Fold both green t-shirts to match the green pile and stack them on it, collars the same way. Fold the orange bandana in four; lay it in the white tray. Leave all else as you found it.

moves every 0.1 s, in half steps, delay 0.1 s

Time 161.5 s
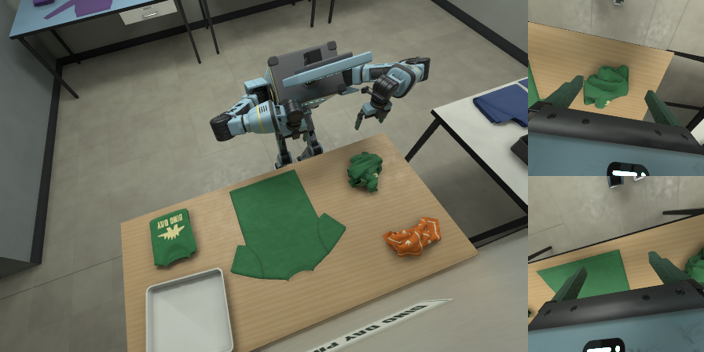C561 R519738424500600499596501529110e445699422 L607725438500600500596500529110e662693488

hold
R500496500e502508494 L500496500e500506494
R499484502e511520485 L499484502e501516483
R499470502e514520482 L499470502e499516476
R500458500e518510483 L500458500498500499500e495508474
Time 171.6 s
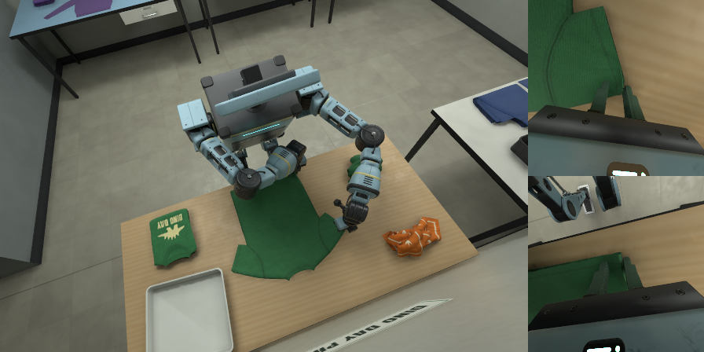C561 R520783408496600498594505533020e472707356 L573782332495600498594505533019e598709406

R495504496 L496506498501500498490
R494504498500500500494 L498506499501500498495
R494504498 L496506498
R495504496500500500494 L496506500500500500494
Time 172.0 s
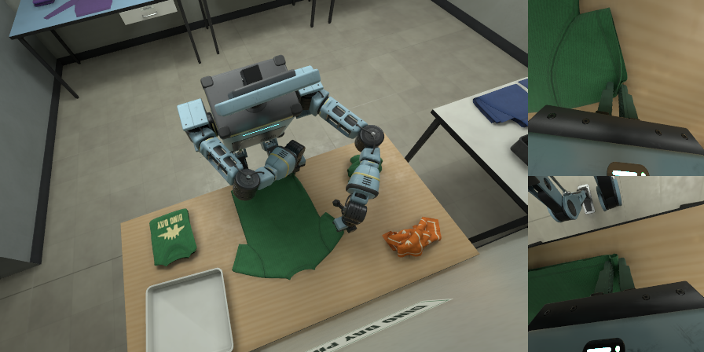C561 R520783408496600498594504533012e471706355 L572782332496600498594505533011e597709405

R493504495500500500494 L494506500500500500494
R493504495 L494506498
R493504497
hold
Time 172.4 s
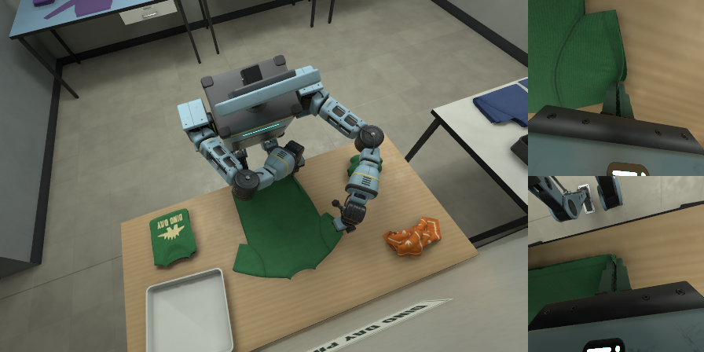C561 R518783407496600498594504533004e470706354 L571782332496600498594505533003e597709404

hold
hold
R498498499501500498500 L497490501501500498500
R498492499502500496500 L496472498500500496500
R498486499502500494500 L495460496498500495500
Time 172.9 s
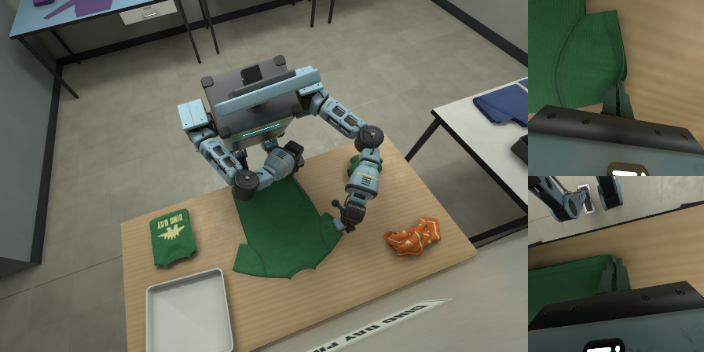C561 R518782407497600499594503533004e469706353 L571780332497600498594504533003e597708404

R497484501502500494500 L493460497495500496500
R496484500502500494500 L490460498495500496500
R496482498502502494500 L489460495498500495500
R494482498503500493500 L483456493498500495500
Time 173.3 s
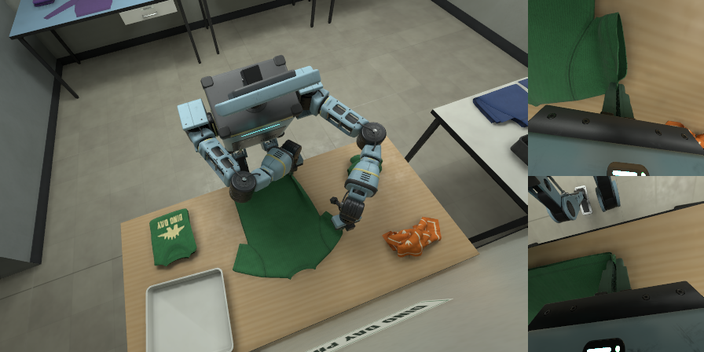C561 R517779407501600500594499533004e467704351 L569772331500600495594501533003e597703404

R493484497503500493500 L475456492496502494500
R490484498503500493500 L470454490496500494500
R488484497504500491500 L464456487496500494500
R487484495504500491500 L459456483496500494500
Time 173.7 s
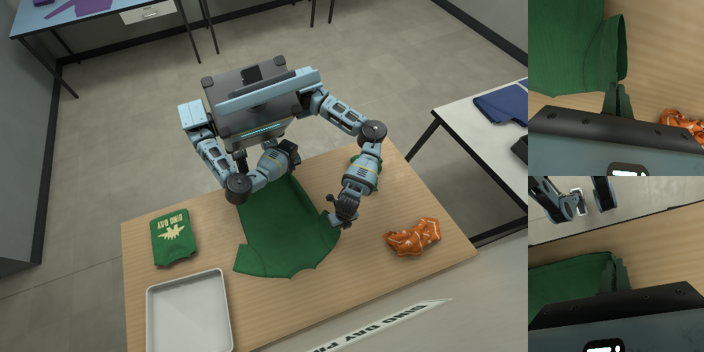C561 R515775406508600503594491533004e462703348 L562761329505600492594498533003e595698402

R485484494504500491500 L453460483497500492500
R483486493504500491500 L446462480495500491500
R481488494502500490500 L439468479495500491500
R479488493502500490500 L436474478494500493500e454476466
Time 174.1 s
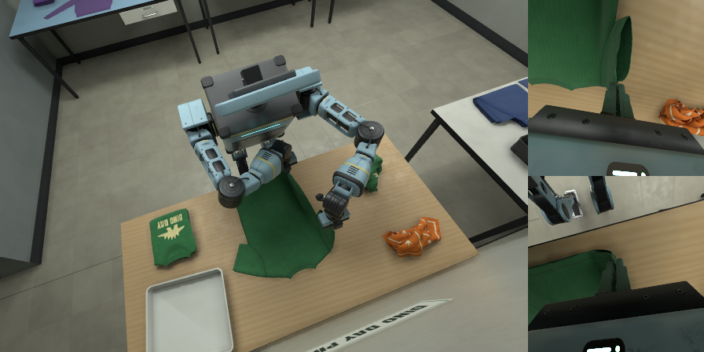C561 R512772405515599505593484533004e455702344 L552753325511599489594494533003e587694395

R479490493504500491500 L432480476494500493500
R480494492504500491500 L430486475495500491500
R478496491505500489500 L428494475495500491500
R477500493505500489500 L428504475495500491500
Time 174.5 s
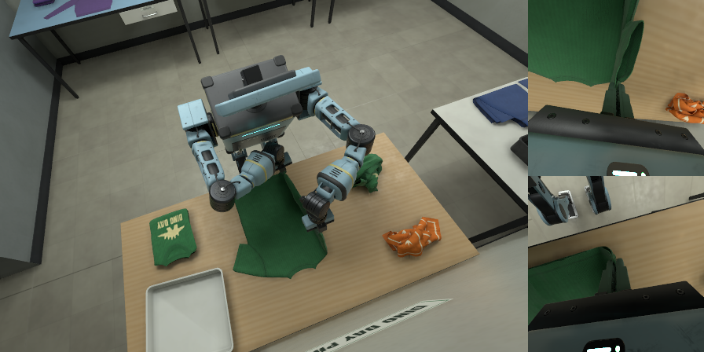C561 R508770404522597508592477532004e446702340 L537749320517598486594489533003e575691387

R477502493504500491500 L430510475494500493500
R479504493504500491500 L434516477494500493500
R481504494504500491500 L436522478495500491500
R481506494502500490500 L441528480495500491500
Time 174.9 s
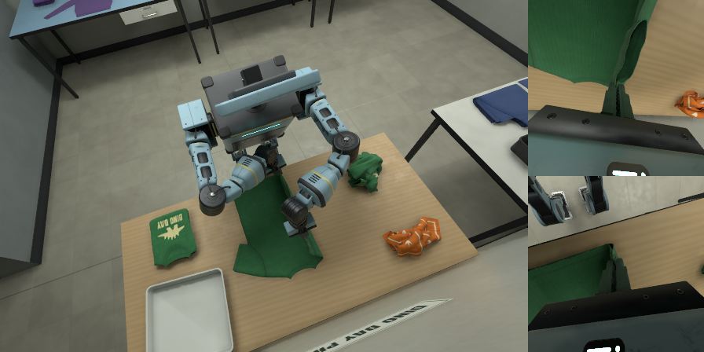C561 R502771402530595511589468531004e437705338 L520753314523596482593484534003e560692381

R483508493502500490500 L447534482494500493500
R485512494504500491500e465512496 L452538485494500493500
R487512495504500491500 L459540485494500493500
R491510496504500491500 L464540487496500494500
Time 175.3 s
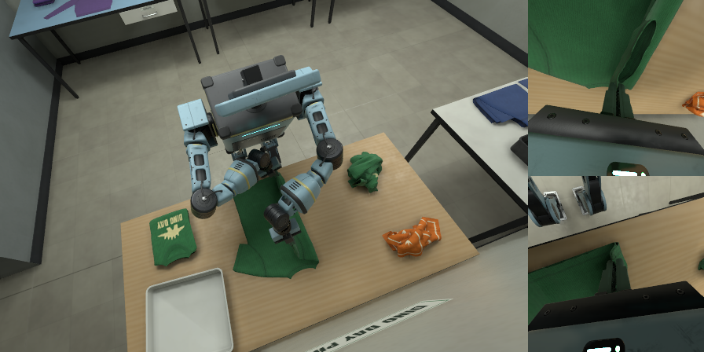C561 R499772401537592513587461530004e429708336 L511760311528594478592481535003e547697378

R490512498503500493500 L472540490496500494500
R492512499503500493500 L479542493496500494500
R496512498503500493500 L483540493496500494500
R496512498503500493500 L487538495496500494500
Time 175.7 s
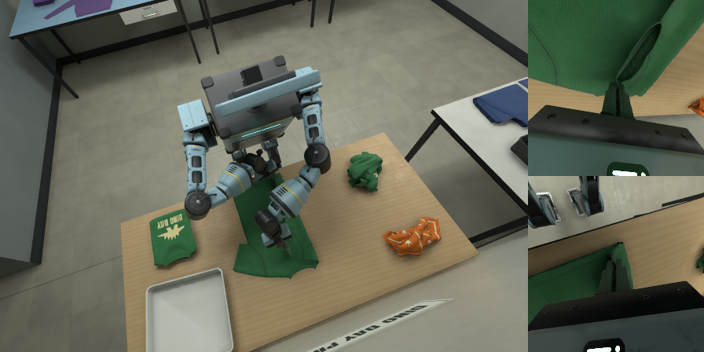C561 R497775400542589515584455529004e423712336 L505768309532592476591478536003e538703378

R496512498502500494500 L491538496
R498510499500500494500 L494538500497500497500
R500510500500500494500 L496534498495500496500
L496522498
